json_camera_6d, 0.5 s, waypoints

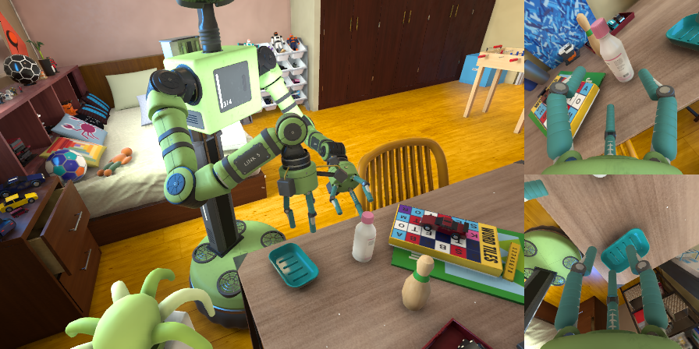R 105 115 649, 19 93 33, 38 24 -89, 50. L 253 94 714, 11 73 -68, -99 12 -3, 83. Camera 557, -9 -85 -53
{"right": {"position": [0.105, 0.115, 0.649], "rotation": [0.908, -0.291, 0.302, 0.376, 0.241, -0.895], "gripper": 0.050}, "left": {"position": [0.253, 0.094, 0.714], "rotation": [-0.060, -0.674, -0.736, -0.992, 0.120, -0.029], "gripper": 0.083}}

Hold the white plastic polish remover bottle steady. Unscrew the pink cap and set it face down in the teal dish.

{"right": {"position": [0.212, 0.063, 0.599], "rotation": [0.942, -0.245, 0.227, 0.315, 0.419, -0.852], "gripper": 0.050}, "left": {"position": [0.254, 0.114, 0.693], "rotation": [-0.059, -0.674, -0.736, -0.993, 0.119, -0.029], "gripper": 0.083}}
